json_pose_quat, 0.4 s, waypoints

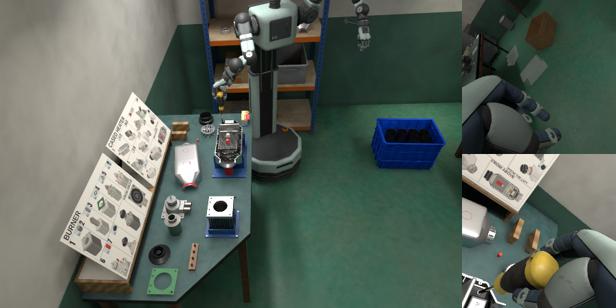R 472 -520 1105, 10 -2 -99, -70 -71 -6, 24, tips 14 18 104, 20 57 105, 6 54 104, -8 36 47. L 454 330 1151, -1 1 -100, -95 30 1, 5, tips 13 -26 104, 13 -52 106, 5 -36 63, -9 -34 56. Base. Camera 1854 -951 2060, -70 23 -68, 38 92 -7
{"right": {"position": [0.472, -0.520, 1.105], "rotation": [0.011, -0.923, 0.381, -0.051], "gripper": 0.024, "thumb": [0.014, 0.018, 0.104], "index": [0.020, 0.057, 0.105], "middle": [0.006, 0.054, 0.104], "ring": [-0.008, 0.036, 0.047]}, "left": {"position": [0.454, 0.330, 1.151], "rotation": [0.001, -0.590, 0.807, 0.008], "gripper": 0.005, "thumb": [0.013, -0.026, 0.104], "index": [0.013, -0.052, 0.106], "middle": [0.005, -0.036, 0.063], "ring": [-0.009, -0.034, 0.056]}, "base": [0.000, 0.000, 0.000]}

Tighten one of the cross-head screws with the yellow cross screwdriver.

{"right": {"position": [0.472, -0.521, 1.108], "rotation": [0.012, -0.923, 0.381, -0.051], "gripper": 0.010, "thumb": [0.017, 0.042, 0.097], "index": [0.018, 0.043, 0.102], "middle": [0.006, 0.045, 0.101], "ring": [-0.008, 0.035, 0.048]}, "left": {"position": [0.454, 0.329, 1.151], "thumb": [0.013, -0.026, 0.105], "index": [0.013, -0.052, 0.105], "middle": [0.005, -0.037, 0.063]}, "base": [0.000, 0.000, 0.001]}
